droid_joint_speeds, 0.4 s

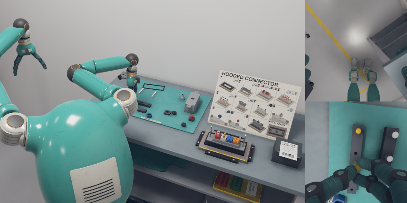R joints 123 -5 102 126 82 93 126, 356 -395 88, 1 0 -100, 74 -67 0, 0, tips 0 -7 145, 12 11 148, -12 2 144. L joints 129 45 -74 64 -72 108 -39, 552 98 273, 0 0 -100, 0 -100 0, 126, tips 0 75 145, 12 -74 147, -12 -74 147. Torso joints 435. Base. Camera -999 208 1031, 73 -40 -55, -46 -89 4

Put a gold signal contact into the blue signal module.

[0.30, 0.33, -0.32, -0.11, -0.53, 0.10, -0.21, 1.00, 0.000, -0.005, 0.000, 0.000, 0.000, 0.000, 0.000, 0.000, 0.000, -0.01, 0.00, 0.00, 0.00, 0.00, 0.00, 0.00, 0.00, 0.000, 0.000, 0.000, 0.000, 0.000, 0.000, 0.000, 0.000, 0.000, 0.001, 0.000, 0.000, 0.000]
